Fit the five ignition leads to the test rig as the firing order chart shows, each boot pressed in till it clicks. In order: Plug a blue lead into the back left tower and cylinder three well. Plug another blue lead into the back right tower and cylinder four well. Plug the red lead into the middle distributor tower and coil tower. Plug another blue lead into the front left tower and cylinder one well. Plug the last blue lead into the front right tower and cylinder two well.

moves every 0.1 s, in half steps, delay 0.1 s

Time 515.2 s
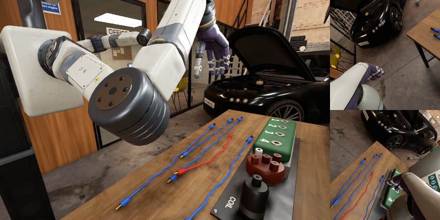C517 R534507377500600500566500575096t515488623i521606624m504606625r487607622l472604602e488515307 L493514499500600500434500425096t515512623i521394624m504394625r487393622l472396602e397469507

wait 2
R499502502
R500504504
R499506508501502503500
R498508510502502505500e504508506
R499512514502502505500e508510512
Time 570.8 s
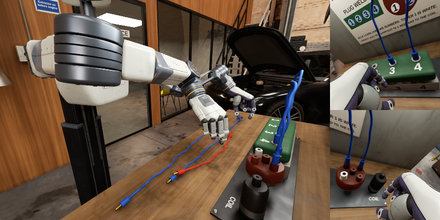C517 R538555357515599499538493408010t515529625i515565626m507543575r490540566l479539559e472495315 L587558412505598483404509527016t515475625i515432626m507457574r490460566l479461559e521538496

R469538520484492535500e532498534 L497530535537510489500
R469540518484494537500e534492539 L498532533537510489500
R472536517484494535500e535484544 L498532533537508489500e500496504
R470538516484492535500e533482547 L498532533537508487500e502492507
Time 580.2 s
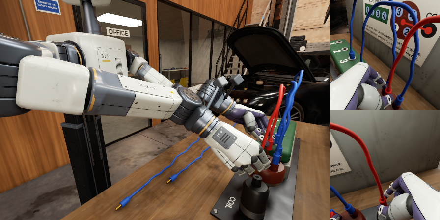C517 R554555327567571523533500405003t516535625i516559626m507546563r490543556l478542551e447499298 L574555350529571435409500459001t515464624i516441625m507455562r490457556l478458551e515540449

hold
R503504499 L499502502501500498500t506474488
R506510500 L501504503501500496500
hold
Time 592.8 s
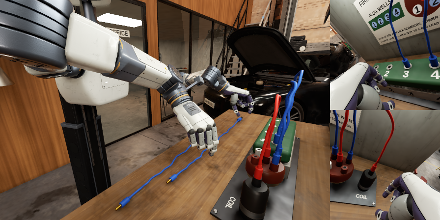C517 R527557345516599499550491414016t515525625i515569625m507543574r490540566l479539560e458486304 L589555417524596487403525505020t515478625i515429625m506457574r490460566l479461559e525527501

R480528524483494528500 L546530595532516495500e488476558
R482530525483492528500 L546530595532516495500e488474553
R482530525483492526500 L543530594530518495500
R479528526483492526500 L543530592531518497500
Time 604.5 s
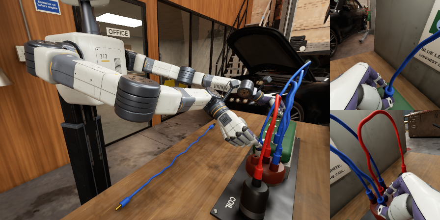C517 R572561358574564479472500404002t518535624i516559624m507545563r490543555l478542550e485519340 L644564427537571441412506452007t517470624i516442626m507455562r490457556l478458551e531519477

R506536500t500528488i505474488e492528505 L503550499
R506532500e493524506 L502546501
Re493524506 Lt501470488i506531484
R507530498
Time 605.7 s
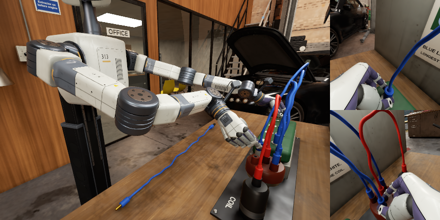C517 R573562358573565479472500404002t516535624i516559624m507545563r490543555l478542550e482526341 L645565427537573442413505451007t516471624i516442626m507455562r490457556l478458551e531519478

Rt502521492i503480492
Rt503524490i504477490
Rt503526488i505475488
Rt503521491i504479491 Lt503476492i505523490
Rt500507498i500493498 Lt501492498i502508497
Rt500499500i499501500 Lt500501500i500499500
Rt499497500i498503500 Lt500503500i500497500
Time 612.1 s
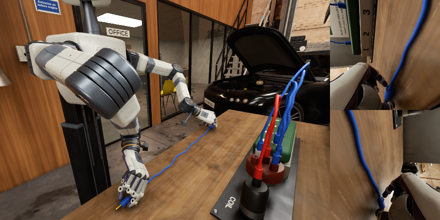C517 R469595340458571444580500440014t515527624i515568625m506543574r490540566l478539559e474507319 L569594469544570556421500562019t515477624i516430626m506457574r490459566l478461560e517516528

Rt501508499i501493499m500500499r500500499l501500499 L500502500t501490498i501510498m500500499r500500499l501500499
Rt502514496i502486496m500500497r500500497l501500497 Lt499502501i499497501m500500501r500500501l501500501
Rt502518495i503482494 Lt500498501i500503501
Rt502517494i503482493m500500497r500500497l501500497 Lt500498500i500503500
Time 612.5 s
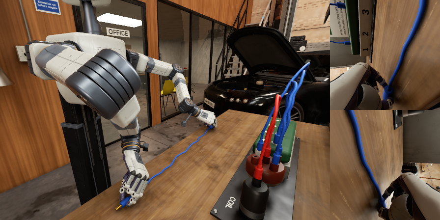C517 R469595340458571444580500440003t515535622i516561624m507543572r490540564l479539557e474507319 L569595469544570556422500562011t515472624i516435625m506457574r490460566l479461559e517516527

Rt502519493i503480492m500500497r500500497l501501498 Lt501483495i502518494m500500498r500500497l500500498
Rt503522491i504478490m500500497l500500498 Lt500496500i500506500m500499500r500501500l500500499
Rt503523490i504477490m500500497r500500497l500500498 Lt500491498i501509498m500500499r500500499
Rt503524490i505475489m500500497l500500498 Lt502480493i504520492m500500497r500499498l500500498
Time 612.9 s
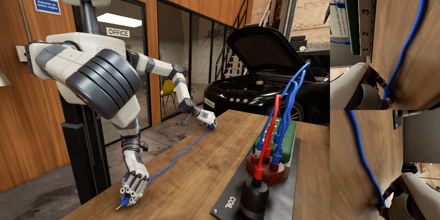C517 R469595339458571443580500440001t515536622i517560624m507543568r490540560l479539555e474507319 L569595469544570556422500562007t515469624i515439626m506456573r490460565l479461559e517516528

Rm500500497r500501497l500501498 Lt503471487i505528485r500500497
Li504527487m500500497r500500497l501500497
Rt504521492i504478491m500501498l500501498 Lt503472488i503527487m500500497r500500497
Rt505523490i505477490m500501498r499501499 Lt504474489m500500497r500500497l501499498
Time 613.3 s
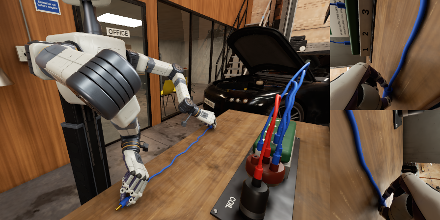C517 R469595340458571443580500440001t514536623i516560624m507544565r490541557l479540552e474507319 L569595469544570556422500562001t515465623i518442625m506456570r490460562l479461556e517516528

Rt505525489i505475489l500501499 Lm500500497r500500497l500500498
Rm500501499r500501499
R500490500r500501499 L500488500t506474489m500500497r500499497l500500498
R500470500 L500464500499500502500
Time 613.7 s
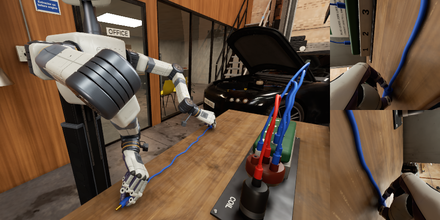C517 R469595340458571444580500440002t515535623i516560624m507545563r490542556l478541551e474507319 L569595469544570556422500562001t514465623i517442625m506456566r490460559l479461554e517516528

R506446496506506496500t504522491i504478490r500501499 L508442497493496506500
R514432491513514488500t502514495i502486495 L517428494485492511500m500499498r499499499l500499499e496458520
R525432484520520482500t502509498i500491497 L528426489477488515500e499458514
R535440482523522479500 L539432487474486518500e500460511
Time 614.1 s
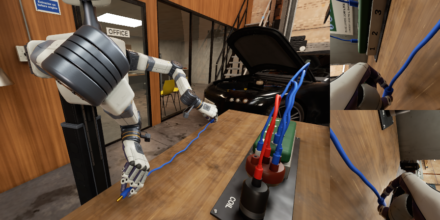C517 R471584339458576451576500435003t515535623i517560625m507545563r490543556l478541551e471499314 L571583468538576552419500559001t515465623i517442625m506456563r490458557l479460552e516511531

R545444483524522477500 L546438486473484520500r500499499l500499499
R550446487522522476500t502513496i502489497e444452463 L550440487474484518500
R552446488520522476500e448456469 L548442487472486517500
R553448491521520474500e450464474 L548442487470486516500
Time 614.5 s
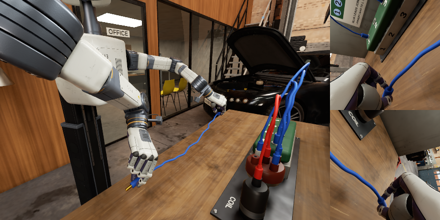C517 R481573337466589471565500424003t516535624i516560625m507545563r490543556l478541551e458488304 L579571465523589540413500550002t515465623i517442625m506455563r490458556l478458551e517504532

R555446491522520472500 L550440487469484514500
R557446492520520471500 L549440485469484514500
R556448494518520471500 L548442482469486514500
R558450495516518470500 L548446482469486514500
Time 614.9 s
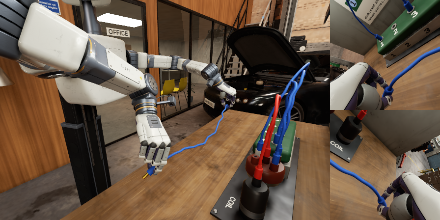C517 R493563336481598488553500415003t516535624i517561625m507545563r490543556l478541551e448481299 L589559461509597521408500540002t515465623i517442625m506455563r490458556l478458551e518500531

R560456495516518470500 L548452482468484511500
R562464496517516468500e484492496 L546464481466484510500
R561476498515516467500 L546476481466484510500t506473488r500499500
R562484501515514467500 L544484481466484510500
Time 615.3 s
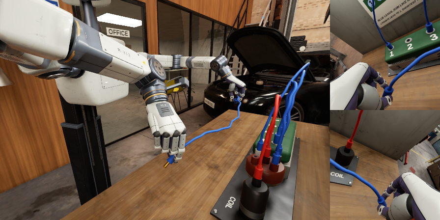C517 R506554335502600501542500409003t516535624i517561625m507545563r490543556l478541551e444480297 L598550456500600498405501530002t515465623i517442625m506455563r490457556l478458551e520498528

R564488501513512466500 L545488477465482508500
R561490502513512466500t502513496i501486495 L547490473465482508500e514508475
R559488508511510466500t502511497i501487496 L549488468466484506500e515504472
R557488514511508466500 L549488463466484506500
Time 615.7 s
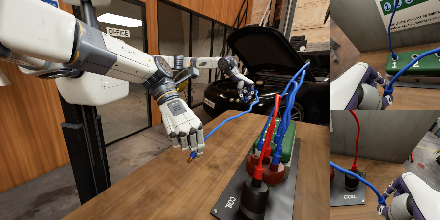C517 R520551336526596509534500406003t516535624i516560625m507545563r490543556l478541551e444482297 L608547450495596473402500518002t517465623i517442625m506455563r490457556l478458551e523500523

R562488522511508466500t501512496i502488496 L546490454464484503500
R569488531511508466500e538514517 L543490444464484503500
R575490538509506465500e547516523 L536492437465484501500
R579492544509504465500e552520527 L531492431463482501500
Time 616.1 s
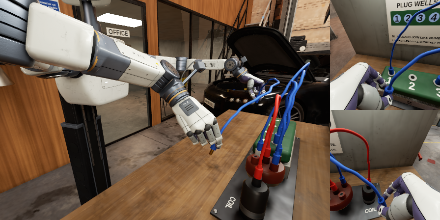C517 R534549341548587514528500404003t516535624i516560625m507545563r490543556l478541551e450485299 L617544439497586450400500507002t517465623i517442625m506455563r490457556l478458551e527503516

R585496546509504465500e555540530 L527496420466482500500
R590502544508504469500t502515495i503485495e556568533 L526504411470480499500
R590514529506504479500t502518493i503482493 L527514408477478498500
R585524501504504489500t502521491i503479491e541552533 L532522414488480497500
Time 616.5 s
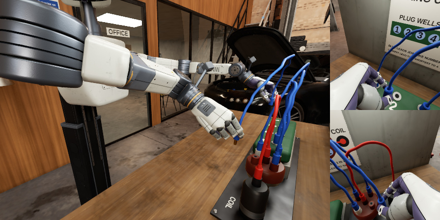C517 R552548351566573518526500403003t516535624i516560625m507545563r490543556l478541551e461493305 L623544422505573432400500493002t517465623i517442625m506455563r490457556l478458551e530508506

R568530486t503524490i504477490 L529532432496484499500
R540536481t503526489i505474488 L522536459
R517528485t503527488i505473487e502526505 L515530484
R505516493e497522501 L507514498
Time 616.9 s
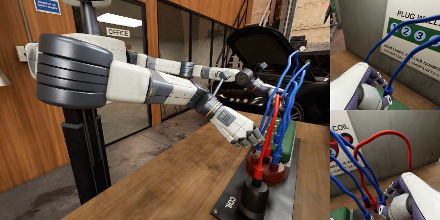C517 R565554349569571518524501403002t516536624i516560625m507545563r490543556l478541551e467501311 L629550410511570430401500485002t517465623i517442625m506455563r490457556l478458551e533511491

Rt502520492i503479491
Rt501512496i501487495m500500499
Rt501511496i502488496
hold
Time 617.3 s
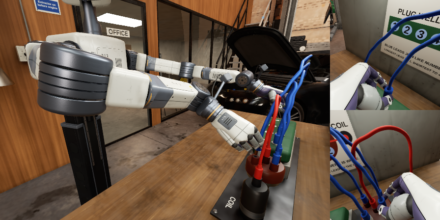C517 R565555348569570518524500403003t515535624i516560625m507545562r490543556l478541551e467504311 L629551410512570430401501484002t517465623i517442625m506455563r490457556l478458551e533511489

Rm500500501
hold
hold
hold
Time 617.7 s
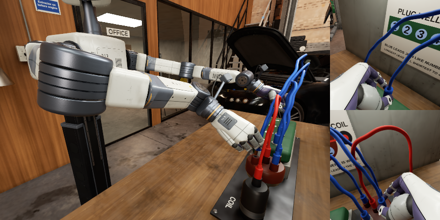C517 R565555348569570518524500403003t515535623i516560625m507545563r490543556l478541551e467504311 L629551410512570430401501484002t517465623i517442625m506455563r490457556l478458551e533511489

hold
R500502500499500497500 L500502500
R499504502497500497500e499516502 L502502501
R497504501497500497500 L502504501
L502502501
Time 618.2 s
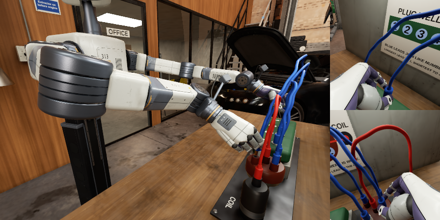C517 R565556348570570517524499403003t515535623i516560625m507545563r490543556l478541551e466505311 L630552410512570430401501484002t517465623i517442625m506455563r490457556l478458551e533511489

L502502501
hold
hold
hold
R502500501 L499506502
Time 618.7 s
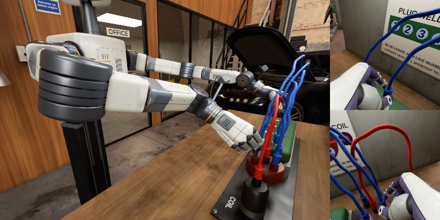C517 R565556348570569516524498403003t515535623i516560625m507545563r490543556l478541551e466506311 L630552410512570430401501484002t517465623i517442625m506455563r490457556l478458551e533512488

R501502503 L499512502
L499518502
R500504500 L500520500
R500508500 L500520500
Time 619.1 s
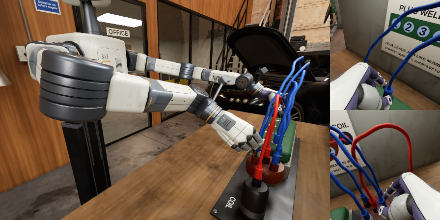C517 R565556349570569516524498403003t515535623i516560625m507545563r490543556l478541551e466506311 L630555410511570430401501484002t517466623i517442625m506455563r490457556l478458551e533513488

R500512500e497518501 L500516500
R500510500e497516501
Re499510502
hold
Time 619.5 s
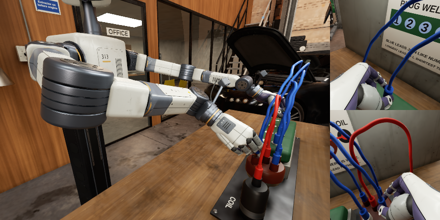C517 R565558348570569516524498403003t515535623i516560625m507545563r490543556l478541551e466509311 L630557410512570430401501484003t517466623i517440625m506455563r490457556l478458551e532515487

hold
hold
hold
R500508500 L498516499502500501500
R497518501e497524503 L498532499
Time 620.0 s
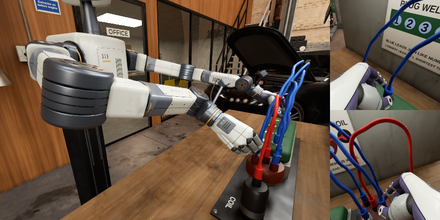C517 R565558348570569516524498403003t515535623i516560625m507545563r490543556l478541551e466509311 L630557410512570430401501484005t517467624i517439626m506455563r490457556l478458551e532514487

R497526501499500497500e494534504 L498542499
R498530499t500514495i502485494e492534503 L500544500501500498500
R502530501t501517494i503482493 L501548498
R502534501t501520492i504479491 L500556500
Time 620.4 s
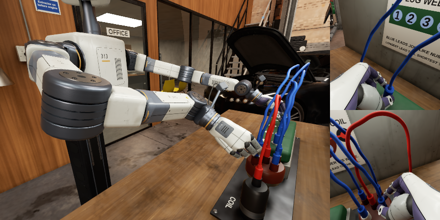C517 R565561349572568516524497403003t517535623i516560625m507545563r490543556l478541551e465513311 L630563410513570430401503484005t519467624i517439626m506455563r490457556l478458551e532517485

R504536501t500523491i504477490 L500560500t501472488i504530485
R504538500t499526489i504474488e496526505 L501554498
R504532500t499527488i502473487e492530503 L501544498t499471488
R504530500e494526504 L501548498
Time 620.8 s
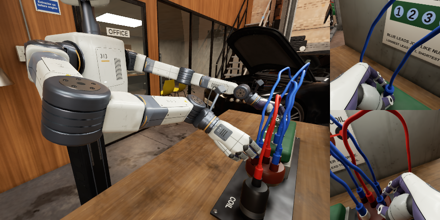C517 R564563349573567516524497403002t518536623i519560625m507545563r490543556l478541551e464516312 L630566410514569429401504484005t520467624i516439625m506455563r490457556l478458551e531520483

Rt500526488 L503546499
R506528500500500504500 L500542500506500507500
R506516500 L500528500
R504506500 L503514499
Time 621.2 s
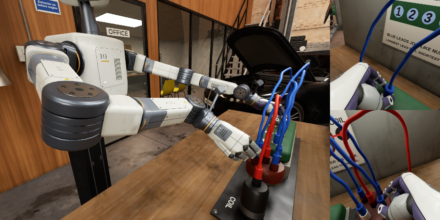C517 R564563349573567516524496403002t519536623i518560625m507545563r490543556l478541551e464519312 L630566410514569429401504484005t520467624i516439625m506455563r490457556l478458551e531520483

R504498500 L503504499
R504492500 L500496500e503486508
hold
R503494499t502520492i502479491 L499498502
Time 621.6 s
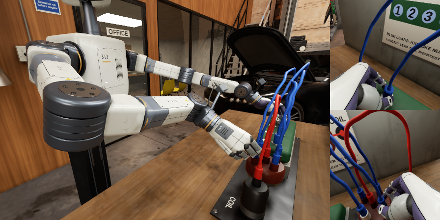C517 R565562349571568516524497403002t516536623i517560625m507545563r490543556l478541551e464518312 L630566410512571431401502485006t517468624i515439625m506455563r490457556l478458551e531518485

Rt503521492i503478491
Rt504524490i505475489
R500496500t504527488i503473487 Lt503470487i506529486
Rt503528487
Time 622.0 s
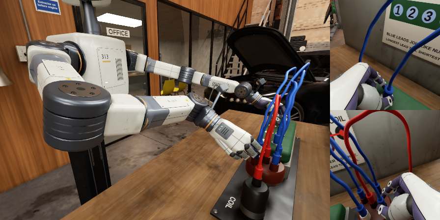C517 R565562349571568516524498403002t516535623i519559625m507545563r490543556l478541551e463518312 L630566410512571431401502484006t517468624i515439625m506455563r490457556l478458551e532518485

hold
Rt505528487
R500500500
Rt504520492i502481492 L499500502t502478492i504521492
Rt501506498i500494498 Lt500494498i501506498
Rt500499500i500501500 Lt500501500i500499500
R500502500t500497500i500503500 Lt500503500i499497500
Rt500497500i500503500 Lt499505500i499495500m500500501
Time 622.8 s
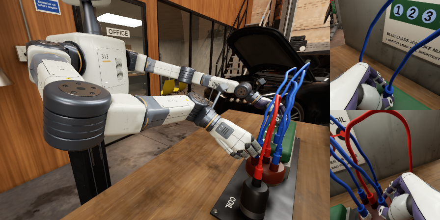C517 R565562349571568516524497403005t515534624i517562625m507545563r490543556l478541551e464518312 L630566410512571431401502484009t518470624i516437625m506455563r490457556l478458551e532518485

Lt498506500i499494500m500500502r500500503l500501501
Ri500501500 Lm500501507r500502506l501502505
Rt500497500i499501500m500499505r500498504l500500503 Lt499502500i500498500m500501505r500504505l500501504
Rt500497501m500498507l500499503 Lt499500500m500502505r500502505l500501503
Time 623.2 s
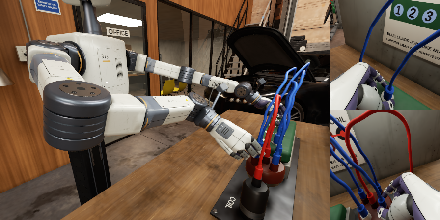C517 R565562349572568516524497403008t515531623i517564625m507545563r490543556l478541551e464518312 L630566410512571431401502484017t516476624i515431626m506456567r490458560l478460554e532518485

Rt500497501i498501500m500498508r500498507l501498506 Li500501500m500501504r500501504l501502503
Ri499501500m499500506l500499503 Lr500499503
Rr500500504l500500503 Lm500500502r500500502l501501502
Rr500500502l500500502 Lm500499502
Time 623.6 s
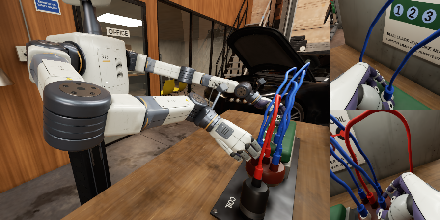C517 R565562349571568516524497403012t515528624i515565625m506543572r490540563l478540556e464518312 L630566410512571431401502484016t515475624i515431626m506458572r490460565l479462558e532518485

Rm500500501r500500502 Lr500500501l500499501
R488488497m500500501r500500502 L498490510
R472472495m500500501l501500501 L495472528m500499501l500499501
R454462503499500504500 L474460544504502500500
R442466522499502508500t500498500i499502500e491478486 L439462551508504501500t500501500i500499500
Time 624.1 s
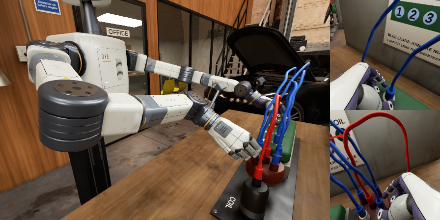C517 R563560348571568516524497403012t515528624i515566625m506544574r490540566l478540558e462517310 L629564412512571431401502484016t515475624i515431626m506457573r490460566l479461559e532517488

R440476543499504513500t500487500i499514500l500499501 L411474551510506502500t500510500i500490500
R444486555499504513500i500513500 L398486546510508502500
R449490559499504514500t500490500 L392490535512508503500t500508500e465486596
R453490561498504516500 L387486525514508503500e469476578
